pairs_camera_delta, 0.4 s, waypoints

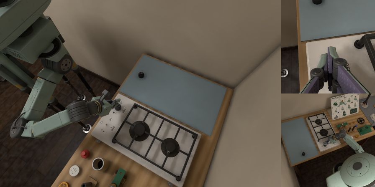R -127 45 812, 44 -10 89, 78 54 -32, 0. Base. Camera 835, -2 -45 -89

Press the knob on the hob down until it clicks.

position x=+12 y=-35 z=-16 rotation rx=+0.2 ry=-0.9 rz=+0.5 grip=+42 | base forward=+0 left=+0 turn_left=+0.0
